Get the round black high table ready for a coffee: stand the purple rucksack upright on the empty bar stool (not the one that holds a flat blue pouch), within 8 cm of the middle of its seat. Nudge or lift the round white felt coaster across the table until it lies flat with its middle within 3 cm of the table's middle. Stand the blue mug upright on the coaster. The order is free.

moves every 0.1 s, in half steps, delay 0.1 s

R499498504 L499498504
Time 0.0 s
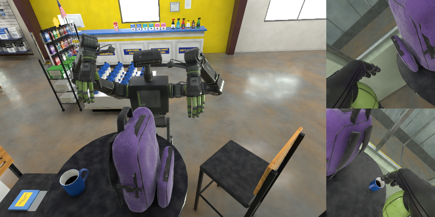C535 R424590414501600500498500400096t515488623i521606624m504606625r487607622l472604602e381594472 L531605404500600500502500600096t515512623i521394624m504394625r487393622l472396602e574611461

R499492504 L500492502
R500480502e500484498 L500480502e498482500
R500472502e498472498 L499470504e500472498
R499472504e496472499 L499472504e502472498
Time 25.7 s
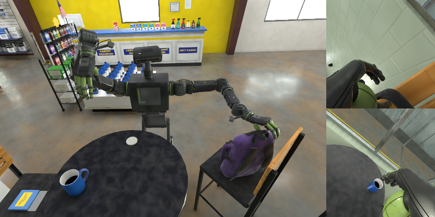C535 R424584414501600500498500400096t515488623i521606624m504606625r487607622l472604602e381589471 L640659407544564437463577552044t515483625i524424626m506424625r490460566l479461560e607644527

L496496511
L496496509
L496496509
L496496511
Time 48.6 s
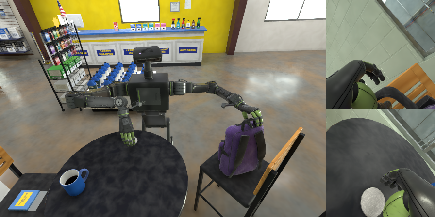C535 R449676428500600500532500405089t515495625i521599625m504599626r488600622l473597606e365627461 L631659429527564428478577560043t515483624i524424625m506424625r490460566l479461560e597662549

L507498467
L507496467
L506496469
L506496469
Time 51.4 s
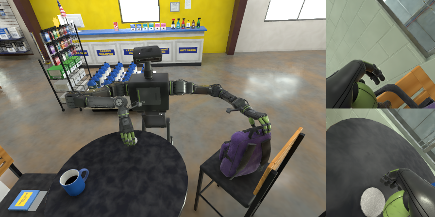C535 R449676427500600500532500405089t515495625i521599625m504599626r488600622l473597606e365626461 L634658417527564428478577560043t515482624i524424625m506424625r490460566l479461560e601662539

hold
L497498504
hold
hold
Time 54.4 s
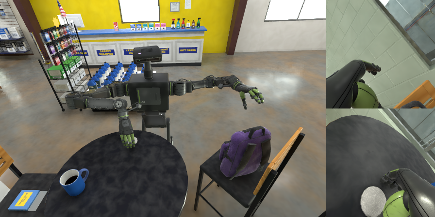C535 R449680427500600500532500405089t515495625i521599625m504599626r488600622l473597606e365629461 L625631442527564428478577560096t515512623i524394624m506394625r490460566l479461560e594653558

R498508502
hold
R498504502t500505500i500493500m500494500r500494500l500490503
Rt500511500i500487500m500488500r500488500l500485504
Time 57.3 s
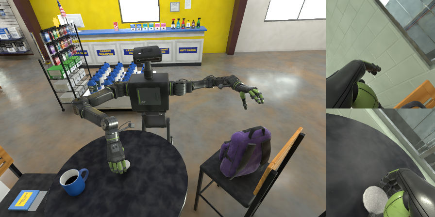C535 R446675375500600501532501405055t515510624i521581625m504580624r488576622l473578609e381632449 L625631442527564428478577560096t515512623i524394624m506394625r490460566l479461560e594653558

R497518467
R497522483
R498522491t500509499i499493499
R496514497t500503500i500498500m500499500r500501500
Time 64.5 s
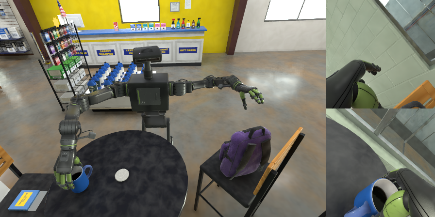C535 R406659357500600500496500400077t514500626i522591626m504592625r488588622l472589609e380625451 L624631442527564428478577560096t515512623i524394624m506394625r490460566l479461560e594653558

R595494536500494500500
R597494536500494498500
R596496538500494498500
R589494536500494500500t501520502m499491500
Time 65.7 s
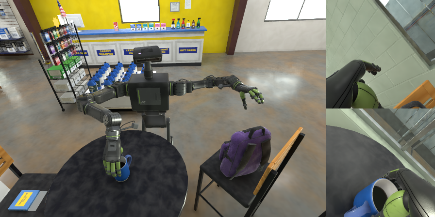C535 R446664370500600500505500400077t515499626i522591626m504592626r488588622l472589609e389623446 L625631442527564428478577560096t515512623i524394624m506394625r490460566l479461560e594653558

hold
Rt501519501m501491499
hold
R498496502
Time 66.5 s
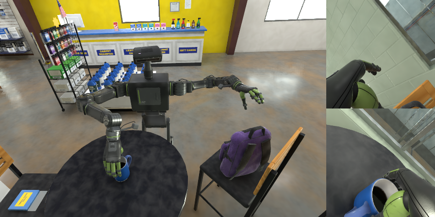C535 R446664370500600500505500400074t515503626i522591626m504592625r488588622l472589609e389623446 L625631442527564428478577560096t515512623i524394624m506394625r490460566l479461560e594653558

hold
hold
hold
Rt500515502
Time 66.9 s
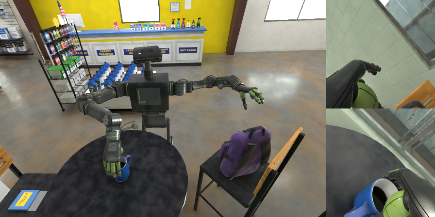C535 R446664370500600500505500400074t515503626i522591626m504592626r488588622l472589609e389623446 L625631442527564428478577560096t515512623i524394624m506394625r490460566l479461560e594653558

R498498502t500507501i499491500m500496500
Rt500501500i500501500m500501500
Rt501500500i500502500m500502500r500503500l500502500
Rt500498500i500504500m500504500r500505500l500504499
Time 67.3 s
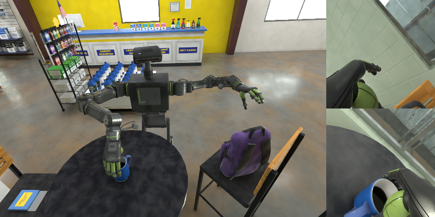C535 R446664370500600500505500400078t515500626i522593625m504593626r488588622l472589609e389623446 L625631442527564428478577560096t515512623i524394624m506394625r490460566l479461560e594653558

Rt500493499i500508500m500510500r500511500l500511495
Rt499491498i499508500m500508500r500510500l500511495
Rt499491498i499505500r500509500l500507497
Rt500492497i499503499m500502499r500506500l499505498
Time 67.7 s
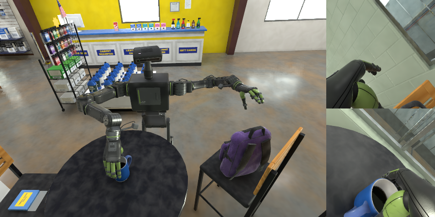C535 R446664370500600500505500400096t515491624i521603625m504602626r487599622l473600605e389623446 L625631442527564428478577560096t515512623i524394624m506394625r490460566l479461560e594653558

R499490504t500497499i500504498m500504500r500506500l499504498
R497478505t500501501i500504498m500504500
R496460507i500505498
R494442509l500501499
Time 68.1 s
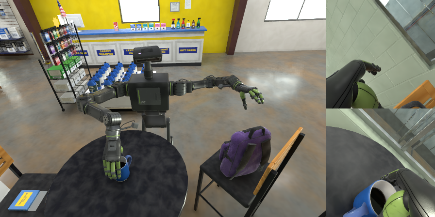C535 R446661370500600500505500400096t515487623i521603625m504606626r487606622l472604603e389622447 L625631442527564428478577560096t515512623i524394624m506394625r490460566l479461560e594653558

R491434516i500503499
R484436529
R474438550i500501500
R463440570
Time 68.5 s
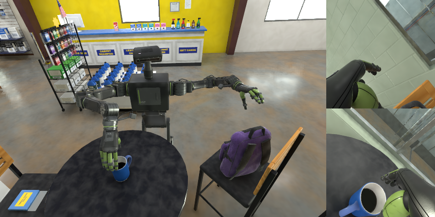C535 R443646377500600500505500400096t515488623i521606624m504606625r487607622l472601604e386615450 L625631442527564428478577560096t515512623i524394624m506394625r490460566l479461560e594653558

R459446580
R462452578
R469462563
R479472543
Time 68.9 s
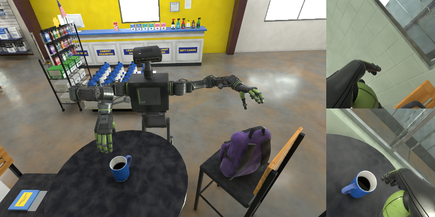C535 R436637391500600499505499400096t515488623i521605624m504606625r487607622l472601604e375611459 L624631442527564428478577560096t515512623i524394624m506394625r490460566l479461560e594653558

R487484524
hold
hold
hold
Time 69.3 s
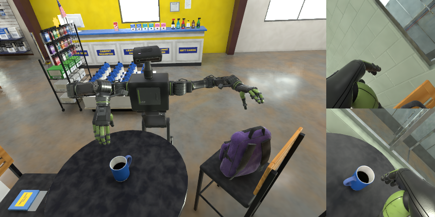C535 R435634395500600500505500400096t515488623i521605624m504606625r487607622l472601604e373610460 L625631442527564428478577560096t515512623i524394624m506394625r490460566l479461560e594653558

hold
hold
hold
hold
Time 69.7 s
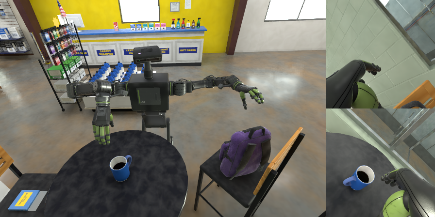C535 R435634395500600500505500400096t515488623i521605624m504606625r487607622l472601604e373611460 L625631442527564428478577560096t515512623i524394624m506394625r490460566l479461560e594653558

hold
hold
hold
hold
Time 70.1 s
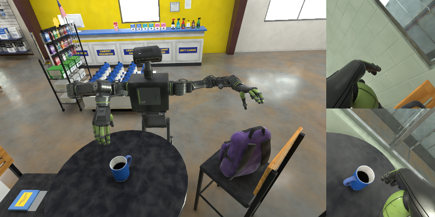C535 R435634395500600500505500400096t515488623i521605624m504606625r487607622l472601604e374611460 L625631442527564428478577560096t515512623i524394624m506394625r490460566l479461560e594653558

done
